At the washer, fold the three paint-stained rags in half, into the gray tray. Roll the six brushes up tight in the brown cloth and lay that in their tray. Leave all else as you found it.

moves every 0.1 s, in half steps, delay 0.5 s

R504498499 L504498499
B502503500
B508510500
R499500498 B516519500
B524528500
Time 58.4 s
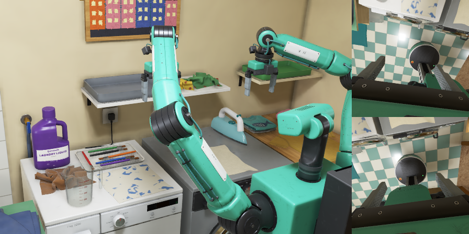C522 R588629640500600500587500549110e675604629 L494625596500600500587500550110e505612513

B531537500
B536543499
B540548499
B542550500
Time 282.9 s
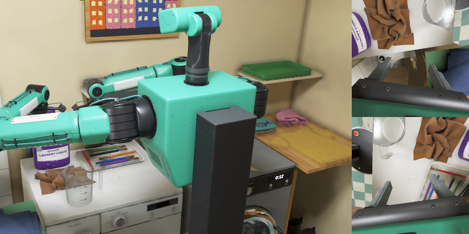C522 R425692652500600500422500562086e513620678 L374692626500600500517500401083e368638534

R494560502503482501500 L501560502500508500500
R493566504501480502496 L501566502503508501497
R493570504501480502500 L501570502503508501500
R493570504501480502497e481542481 L501570502500508500497
R493568504501480502500 L501568502500508500500
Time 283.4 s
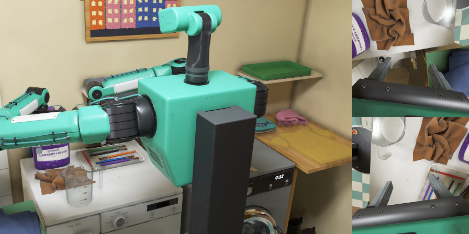C522 R425696652499600500419500559082e513622678 L373696627500600500515500401083e368638534

R493566504501480502500 L501566502501508502500
R495562504503482501500 L501560502503506501500
R497554503503482501500 L503554501502506499500
R497546503501484502500 L502546499
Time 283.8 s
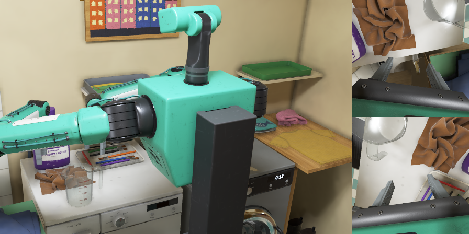C522 R423710653499600500412499547075e511631675 L373710627500600501510501400075e369643535

R497540505501486502500 L502542499500502500497
R499536504501486502500 L502536499501502502497
R499536503500486500500e487522479 L504536499
R499536503500486500500 L504534499500502500500
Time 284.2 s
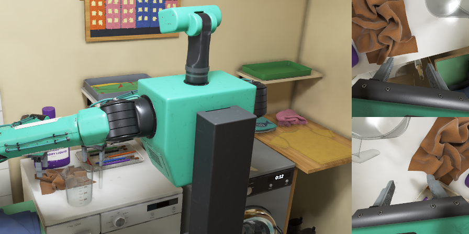C522 R421725654498600501406498534072e508640672 L373725628500600501504501400072e370648537

R499534503501488502500 L502534499500502500500
R499530504501488502500 L504530499500502500500
R499524504500490500500 L504526499500502500500
R501518502500494500500 L504516501
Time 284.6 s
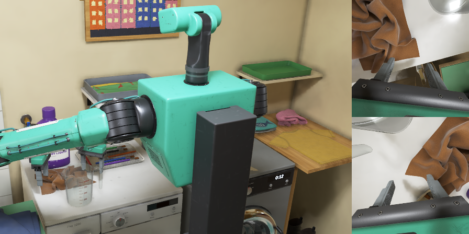C522 R420735655498600501403498522072e507646669 L372735628500600501502501400069e371652538

R502510499500496500500 L504510499
hold
R504500499 L501500497
L502498499
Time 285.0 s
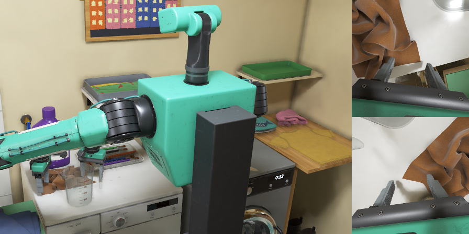C522 R419742656497600500401497513072e506651666 L372742628500600501500501400069e372655540

hold
hold
R502500499 L502500499
R502502499 L502502499
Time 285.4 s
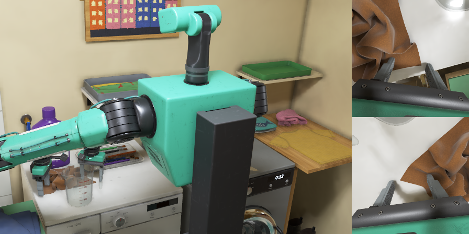C522 R418745656498600500400498509072e505653664 L373745628500600501500501400069e373657540

R504504499 L504504499
R504504499 L504504499
R504506499 L502504499
R502506499 L502504499
R502504499 L502504499
R502504499 L502504499
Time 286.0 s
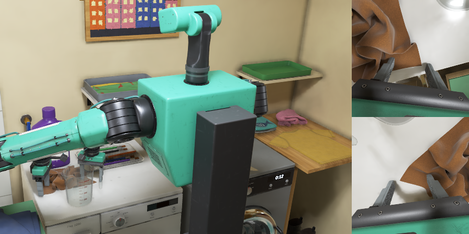C522 R418746656498600500400498509072e505653663 L373746628500600501500501400069e373657541

R502506499501500502500 L502506499
hold
hold
R502504499
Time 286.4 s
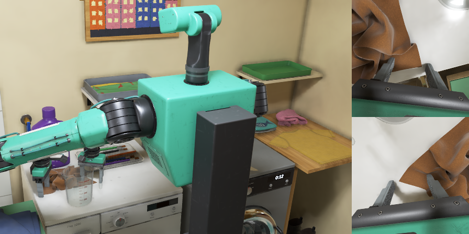C522 R418747656498600500400498509072e505654663 L373747628500600501500501400069e373658541

L502504499
R502504499500500500500 L502504499500502500500
L502504499498502501500
hold
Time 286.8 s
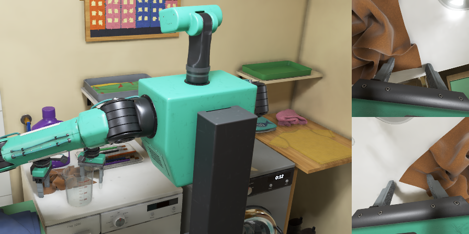C522 R418747656498600501400498509072e504655662 L373748628500600501500501400069e373658541

hold
hold
R504504499
hold
hold
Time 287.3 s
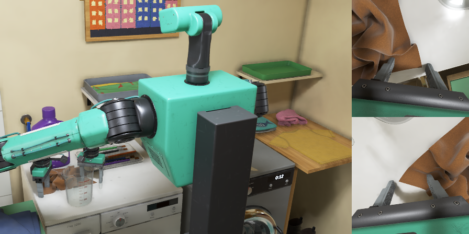C522 R418747656499600501400499509071e504655662 L373748628500600500499500400069e373658542

R504504499500500500491 L504504499498500501493
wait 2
R504506499
R504506499498500501492 L503504497498500501490
R504504501 L503504497498500501490
hold
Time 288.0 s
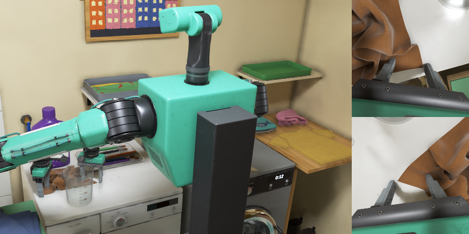C522 R418747656499600501400499509063e504655662 L373748628500600500499500400062e373658542

L501506497
R504506501502500499490 L501506497498500501493
R504506501502500499490
R504504499 L503504497
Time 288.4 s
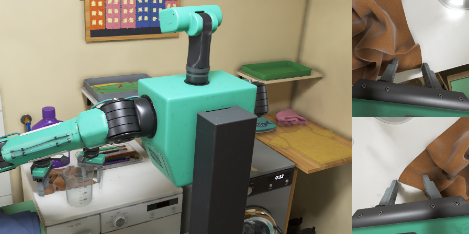C522 R418747656499600501400499509055e504655662 L373748628500600500499500400052e373658542

hold
R504506499499500498493 L501506497497500499492
hold
L503504495498500501500
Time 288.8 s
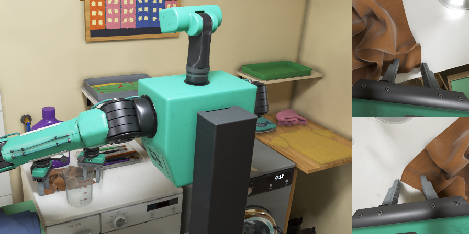C522 R418747656499600501400499509045e504655662 L373748628500600501499501400045e373658542

hold
R506504498499500498491 L501506497498500501492
hold
hold
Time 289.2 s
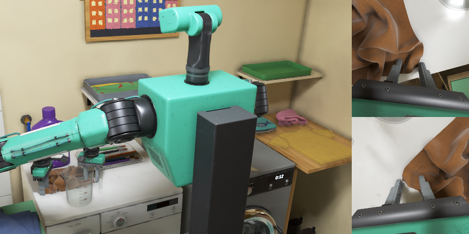C522 R418747656499600501400499509038e504655662 L373748628500600501499501400038e373658542

R504506499 L501504497
R504506499500500500493 L501504497498500501492
hold
hold
